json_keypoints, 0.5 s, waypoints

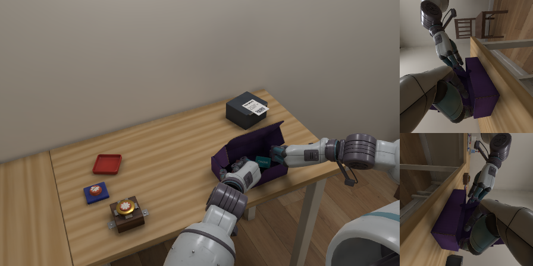R 699 -91 891, 88 1 -48, 7 99 14, 11, tips 22 35 153, 23 79 155, 8 54 91. L 698 84 887, 88 0 -47, -7 99 -13, 12, tips 22 -35 153, 23 -79 154, 9 -55 89. Base. Camera -22 488 1716, 71 -30 -64, -41 -91 -3
{"right": {"points": [593.6, -92.1, 948.0, 698.0, -106.7, 888.7, 700.2, -76.0, 893.1], "thumb": [21.8, 35.0, 153.4], "index": [23.4, 79.3, 155.1], "middle": [8.5, 53.7, 91.2]}, "left": {"points": [592.0, 84.5, 944.2, 696.7, 99.7, 885.3, 698.8, 68.3, 889.6], "thumb": [22.0, -34.5, 152.9], "index": [23.3, -78.8, 154.4], "middle": [8.8, -54.7, 88.9]}, "base": [0.0, 0.0, 0.000]}

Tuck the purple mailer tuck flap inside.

{"right": {"points": [556.4, -98.7, 1008.5, 642.9, -115.1, 925.6, 648.0, -86.0, 930.6], "thumb": [21.7, 35.8, 153.6], "index": [23.5, 78.6, 154.8], "middle": [8.5, 54.4, 92.8]}, "left": {"points": [560.5, 140.4, 986.0, 657.3, 154.2, 914.9, 659.4, 124.2, 918.3], "thumb": [21.0, -36.5, 152.9], "index": [23.1, -78.1, 154.6], "middle": [8.8, -54.6, 93.0]}, "base": [0.1, 0.0, 0.000]}
